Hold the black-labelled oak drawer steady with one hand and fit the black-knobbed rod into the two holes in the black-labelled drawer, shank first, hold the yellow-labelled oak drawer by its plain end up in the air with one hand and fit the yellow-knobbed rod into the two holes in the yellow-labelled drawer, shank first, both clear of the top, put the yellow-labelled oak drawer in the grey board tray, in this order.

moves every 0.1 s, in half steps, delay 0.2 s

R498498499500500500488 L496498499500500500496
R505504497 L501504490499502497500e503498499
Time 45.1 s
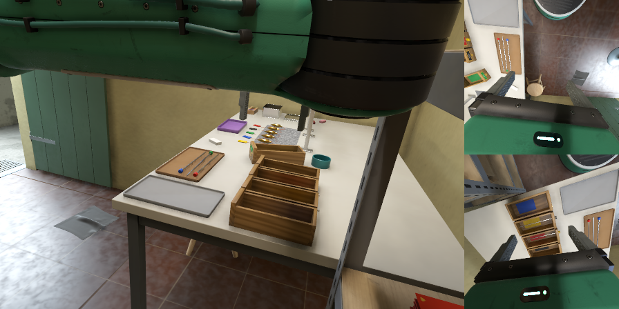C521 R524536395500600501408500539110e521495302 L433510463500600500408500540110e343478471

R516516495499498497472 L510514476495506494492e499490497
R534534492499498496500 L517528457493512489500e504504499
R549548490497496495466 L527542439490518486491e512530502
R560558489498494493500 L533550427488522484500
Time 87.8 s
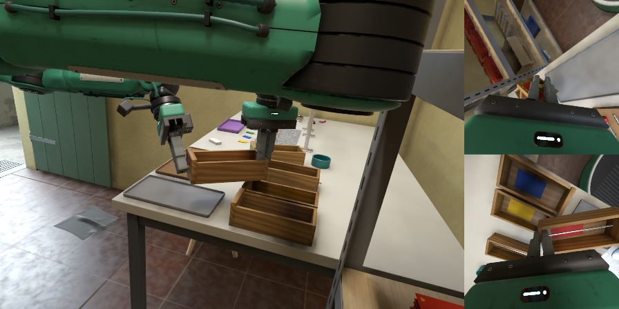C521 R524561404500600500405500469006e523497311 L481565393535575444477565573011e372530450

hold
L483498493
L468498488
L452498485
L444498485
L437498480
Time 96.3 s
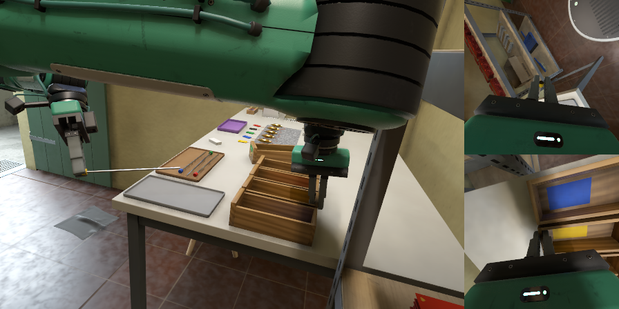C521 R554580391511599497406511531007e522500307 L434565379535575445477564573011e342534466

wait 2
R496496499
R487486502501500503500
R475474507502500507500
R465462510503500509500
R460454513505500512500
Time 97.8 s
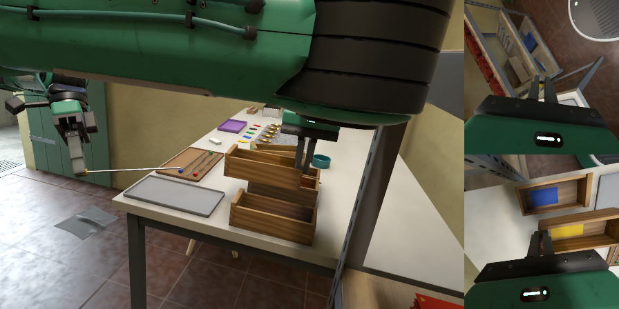C521 R543561395500600500403500524006e521498304 L434565379535575445477564573011e342534466

R457498518499466502500e503494516
R457496518502466501500e505494516
R456496520502466501500e505496518
R457496518501466503500e507500519
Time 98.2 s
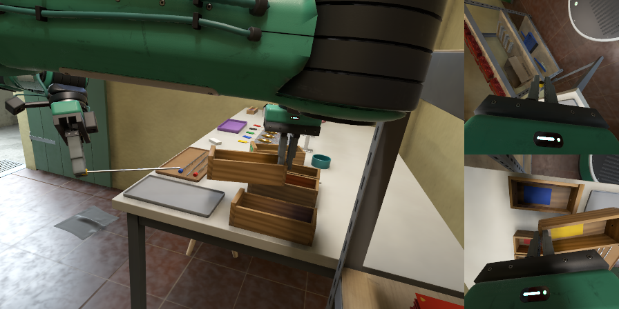C521 R534561400500600500400500498006e522498307 L434565379535575445477564573011e342534466

R464496516499472502500
R471498512500480500500
R484498505500488500500
R492496500
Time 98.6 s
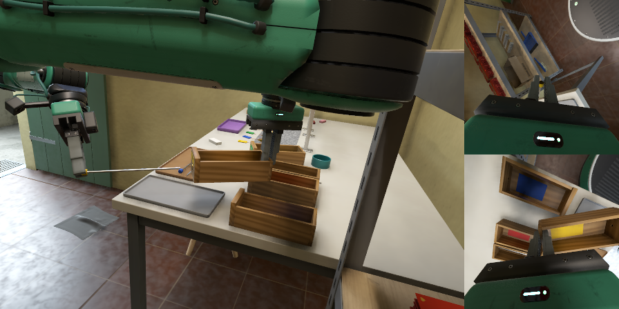C521 R525561403500600500403500474006e523497310 L434566379535575445477564573011e342534466

R496496499
hold
hold
hold
hold
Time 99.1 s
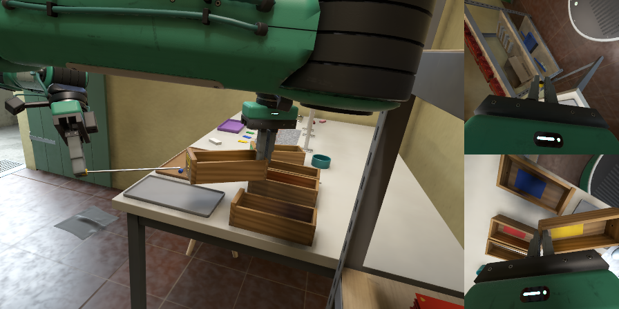C521 R524561404500600500405500469006e523497311 L434565379535575445477564573011e342533466

L505498497
L511498497
L513498498
L510498501
L508498500
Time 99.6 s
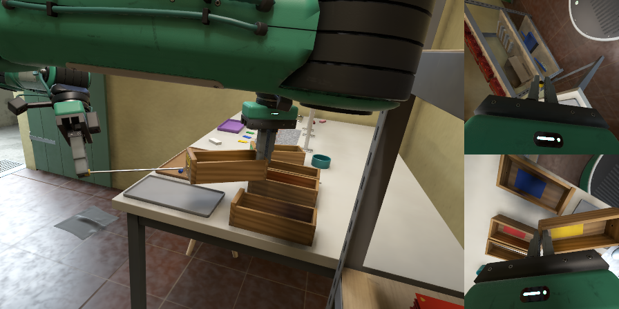C521 R524561404500600500405500469006e523497311 L436565378535575445477564573011e344533466

L506498502
L506498502
L506498502
hold
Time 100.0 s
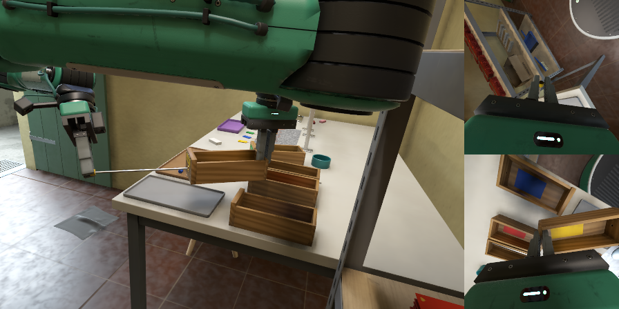C521 R524561404500600500405500469006e523497311 L438565379535575445477564573011e345533465

hold
L498498499
hold
L500498500
L510498503
L521498507
L534498511
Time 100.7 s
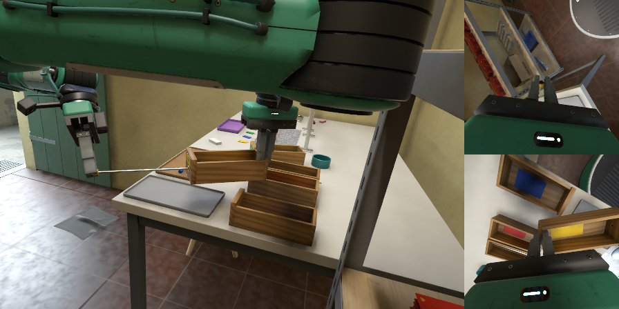C521 R524561404500600500405500469006e523497311 L439565379535575445477564573011e346533465

L544498514
L552498514
L555498517
L557498518
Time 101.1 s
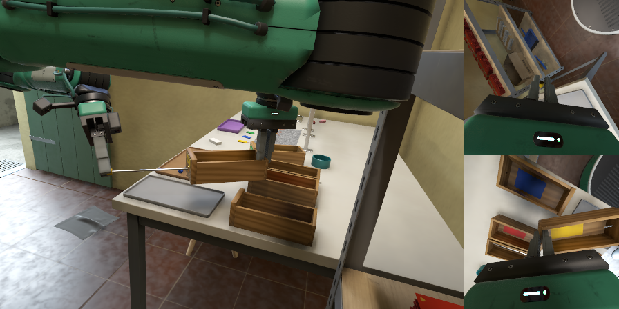C521 R524561404500600500405500469006e523497311 L447565382535575444477564573011e350533463

L557498518
L557498518
L557498520501502498500
L553498519
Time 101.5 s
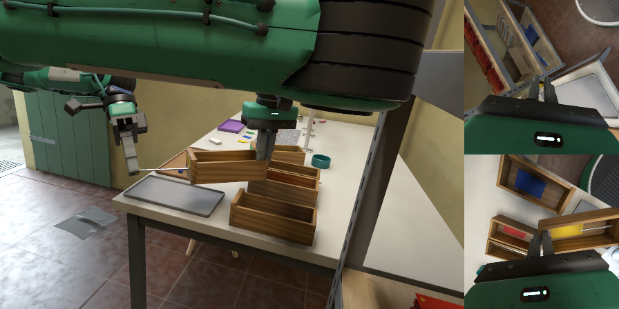C521 R524561404500600500405500469006e523497311 L459565386535575444477565573011e358532459

L548498515
L538498512
L525498506
L512498502
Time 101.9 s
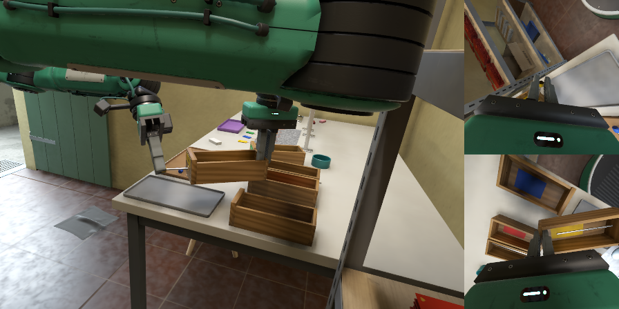C521 R524561404500600500405500469006e523497311 L471565390534575444478565573011e366531454

hold
hold
hold
hold
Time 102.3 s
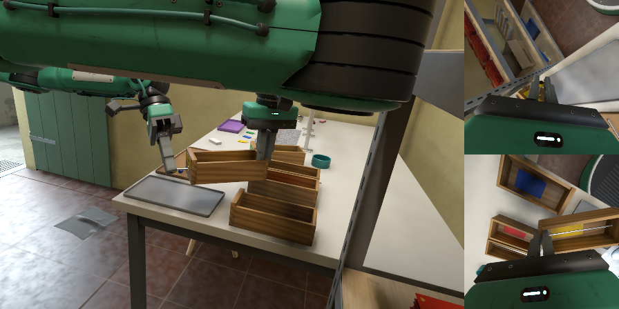C521 R524561404500600500405500469006e523497311 L475566391535575444478565573011e368530453

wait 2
L504498501
L510498503501500498500
L510498503
L506498502
L506498502
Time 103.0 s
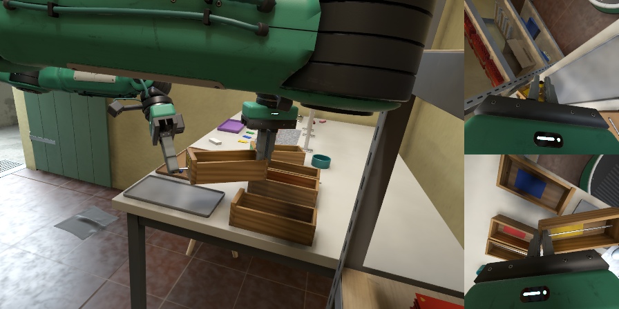C521 R524561404500600500405500469006e523497311 L477566392535575444478565573011e369530452

L506498500
hold
L500498500
hold
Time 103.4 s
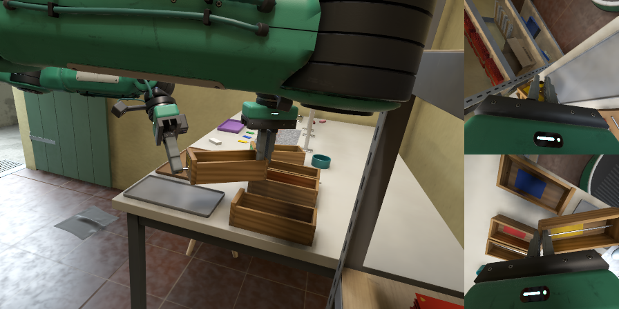C521 R524561404500600500405500469006e523497311 L479566392535575444478565573011e370530451

hold
L506498502
L513498504
L514498502
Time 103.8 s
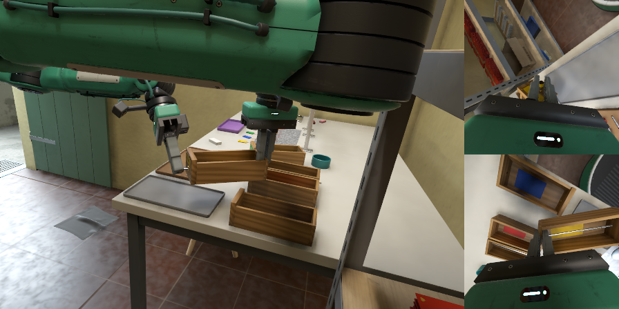C521 R524561404500600500405500469006e523497311 L479566392535575444478565573011e371530451

L510498503
hold
hold
L500496500
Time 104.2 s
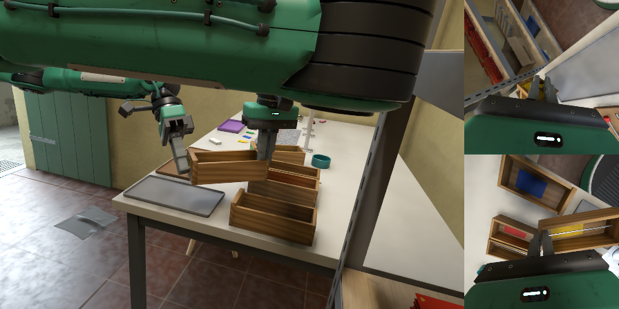C521 R524561404501600500405501470006e523497311 L482566393535575444479565573011e373530449

hold
L500496500499498497519
hold
L498496499501500498528
hold
L496496499500500500522
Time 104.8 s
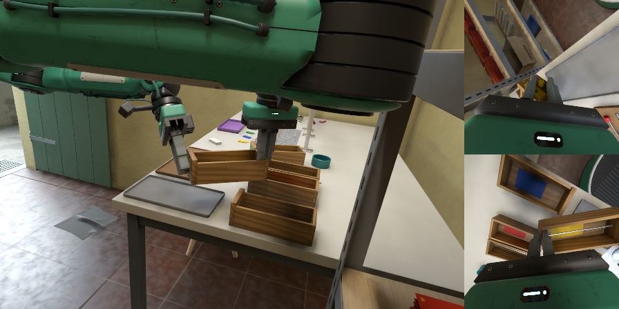C521 R524561404500600500405501470006e523497311 L482566393536575444479565573029e372530449

L483490501
L469484505500500500505
L467480506
L471482506
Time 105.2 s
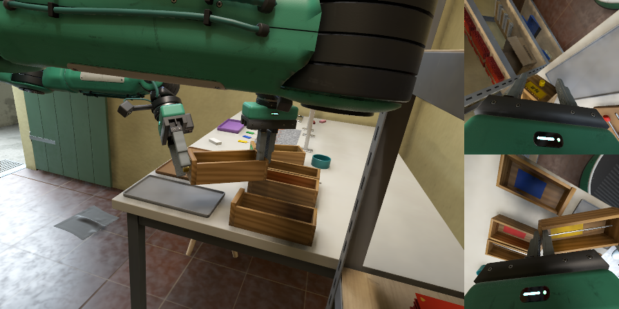C521 R524561404500600500405500469006e523497311 L481565393535575444479565573062e372530450

L481488500500500500500
hold
L496498499
hold
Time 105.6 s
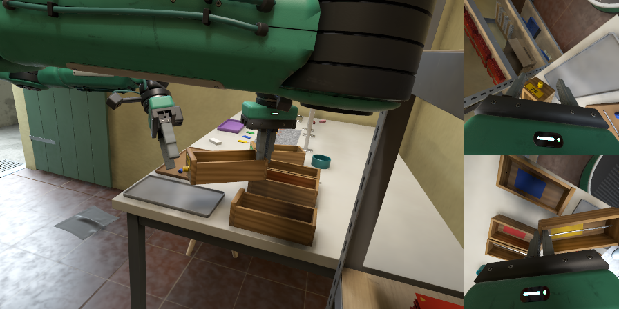C521 R523561404500600500405500469006e523497311 L475562394536575444479565573066e367529454

L496496501
L482488509502500501500
L468478523505500504500
L447468542509500505500
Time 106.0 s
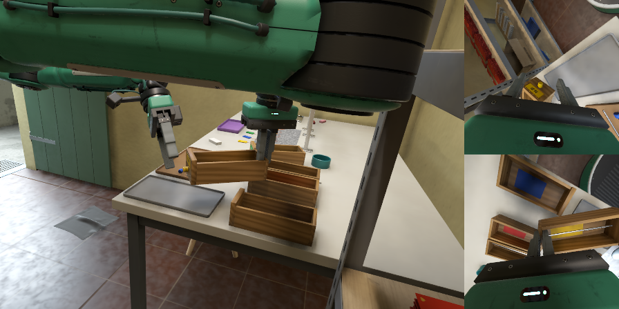C521 R524561404500600500405500469006e523497311 L474562395535575444478565573066e367529454

L434462559513500506500
L428466576514502509500
R494496498 L428472584514502509500
R483496495499508502500 L428476589516502509500
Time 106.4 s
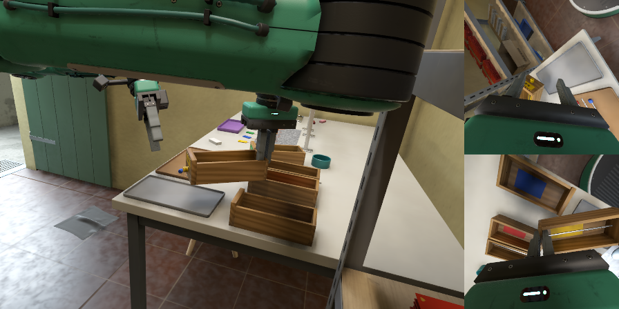C521 R524561404500600500405500469006e523497311 L463555405533580450476558578066e359523462

R469496492500516500500 L429478593515502511500
R454496488500526500500 L429480595515502511500
R440496485499532502500 L429480593516502509500
R434496484499534502500 L432480590514502509500
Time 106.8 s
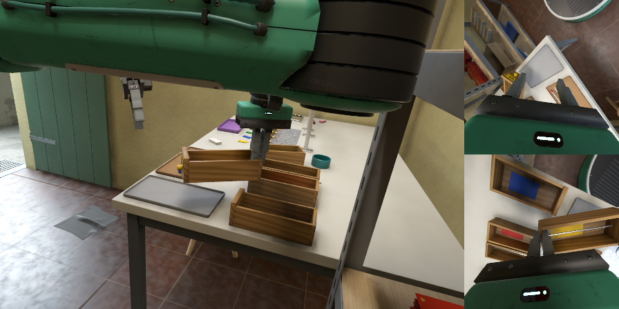C521 R519561403500600500403501477006e523497310 L448550424526587459473548584066e346515470

R434496484500534500500 L437482583514502509500
R434496484500536500500 L451486562510500507500
R434498484499536502500 L469490541507500504500
R440504485499534502500 L484496518
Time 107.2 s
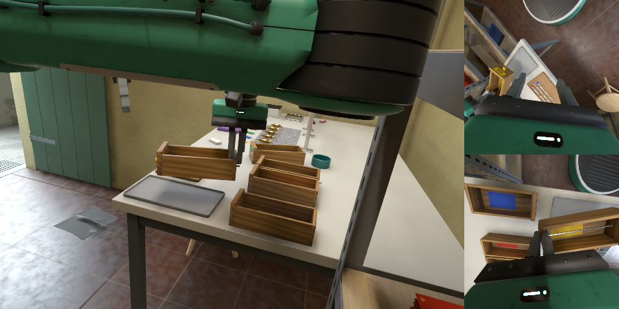C521 R506561400501600500400501503006e522498308 L434546443520592468471537588066e333508475

R447512488499532502500
R463524491499520502500
R479534493
R489546496 L498498499
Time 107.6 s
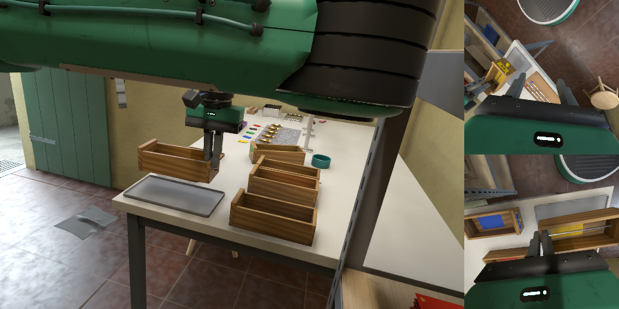C521 R494563397500600500404500528006e522498308 L431546446519593469471535589066e329507476

R494550498502500501500
R496544499e503502511 Le502502501
R498530499
R498520499
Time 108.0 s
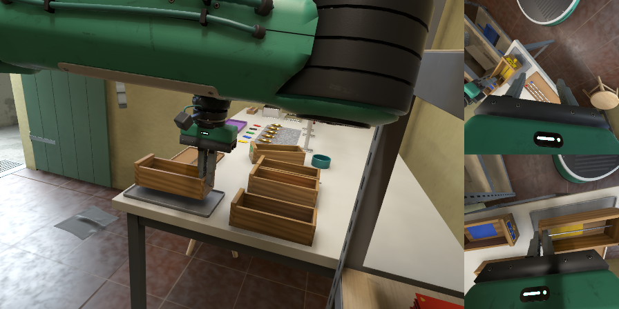C521 R493574396500600500404500529006e523500310 L432546446519593470471535589066e330506476

R496516499
hold
hold
hold
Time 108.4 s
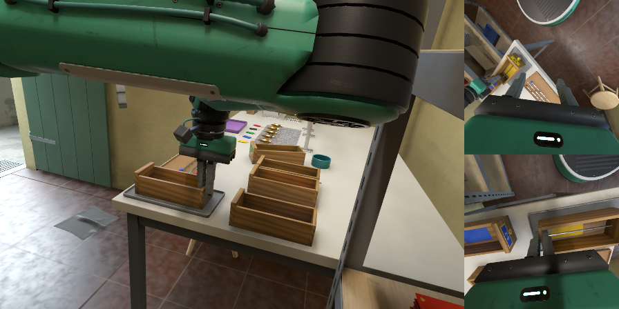C521 R492579396499600500404499529006e523500311 L431546446519593470471535589066e330506477

R499498497501500498520
hold
hold
hold
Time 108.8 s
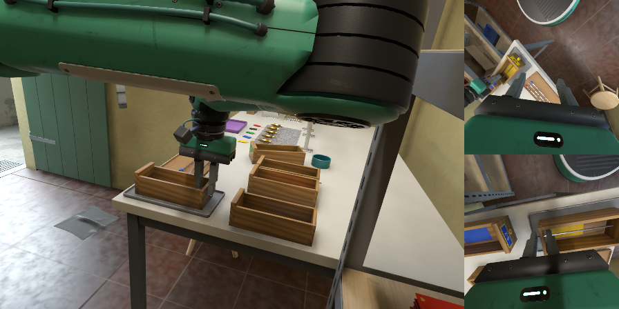C521 R493579396500600500404500529026e523500311 L431546446519593470471535589066e330507477

R498490499
R498474499
R496460501
R496452501
R491442501500500500515
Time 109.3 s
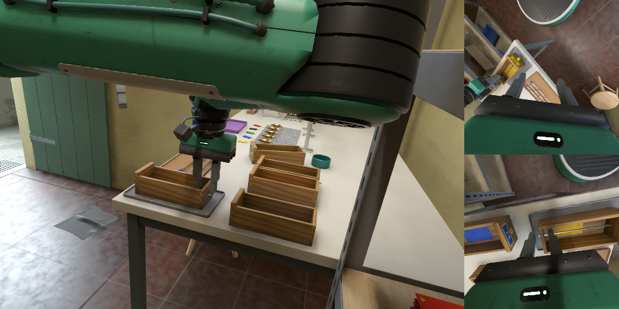C521 R493577396500600500404500529026e523500310 L432546446519593470471535589066e330507477

R487430502
R482422505500500500520
R479418506
R482430505
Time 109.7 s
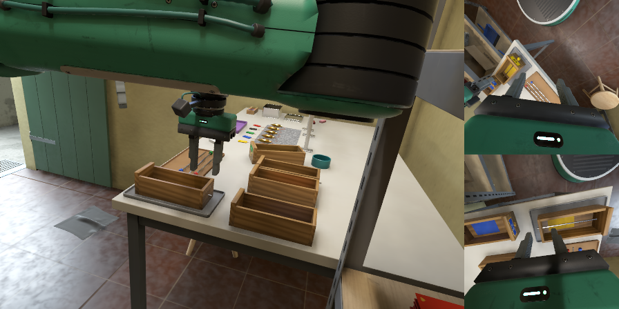C521 R491565397500600501404500529041e523498309 L431546446519593470471535589066e330507477

R487450502
R491470501
R496486501
hold
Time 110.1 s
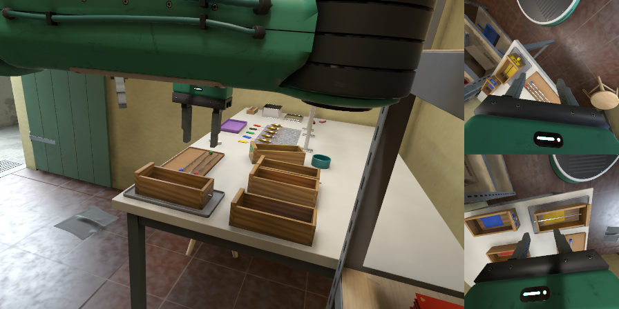C521 R488550398500600501404500529050e523496311 L431546446519593470471535589066e330507477

hold
hold
hold
hold
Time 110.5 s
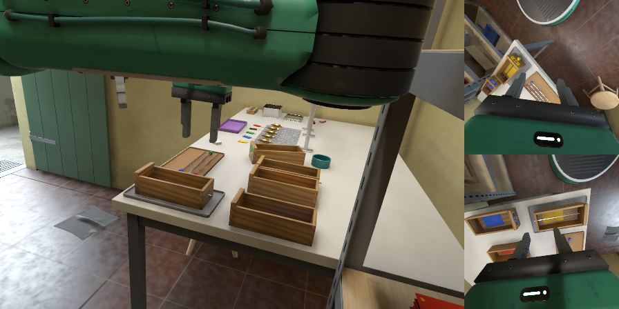C521 R488549398500600501404500529050e523496311 L432546446519593470471535589066e330507477

hold
hold
hold
hold
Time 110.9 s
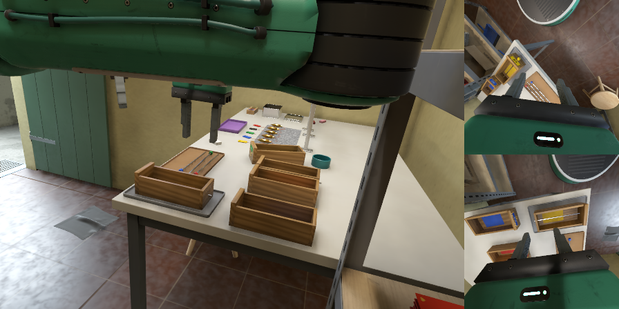C521 R488549398500600500404500529050e523496311 L431546446519593470471535589066e330507477

hold
